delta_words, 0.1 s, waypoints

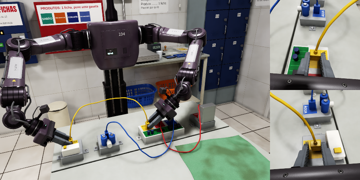R -291 461 604, 73 66 19, 28 -3 -96, 26. L 43 465 708, -75 62 -23, -29 1 96, 21. Base. Camera 520, -2 39 92, 100 5 0

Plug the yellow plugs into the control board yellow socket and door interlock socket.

R down 1 tipleft 1 close 1 L down 19 away 2 tipaway 1 ccw 1 close 21 B500500500
